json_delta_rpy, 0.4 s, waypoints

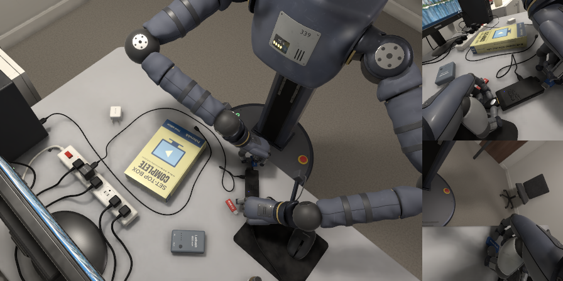R 320 83 0, 20 20 -96, -72 69 -1, 5, tips 17 32 106, 18 60 108, 6 45 63, -10 43 56, -22 41 51. L 438 155 -2, -25 -24 -94, -57 82 -5, 7, tips 18 -30 106, 18 -61 108, 7 -45 63, -10 -42 56, -22 -42 51. Base. Camera 828 216 1028, -41 -25 -88, -62 78 7

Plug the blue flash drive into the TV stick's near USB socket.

{"right": {"position": {"x": 2.7, "y": 1.2, "z": 0.4}, "grip": 0.00, "thumb": {"thumb_x": 0.0, "thumb_y": 3.1, "thumb_z": -2.1}, "index": {"index_x": 1.0, "index_y": -7.2, "index_z": -3.8}, "middle": {"middle_x": 0.0, "middle_y": 0.0, "middle_z": -0.1}, "ring": {"ring_x": -0.1, "ring_y": 0.3, "ring_z": -0.3}, "little": {"little_x": 0.4, "little_y": 0.0, "little_z": 0.2}}, "left": {"position": {"x": -0.1, "y": 0.1, "z": -0.1}, "grip": 0.00, "thumb": {"thumb_x": -0.4, "thumb_y": -2.5, "thumb_z": -2.0}, "index": {"index_x": 0.9, "index_y": 5.4, "index_z": -2.3}, "middle": {"middle_x": 0.0, "middle_y": -0.1, "middle_z": 0.0}, "ring": {"ring_x": 0.3, "ring_y": 0.2, "ring_z": 0.3}, "little": {"little_x": 0.7, "little_y": 0.8, "little_z": 0.4}}, "base": {"forward": -0.2, "left": 0.0, "turn_left": 0.0}}
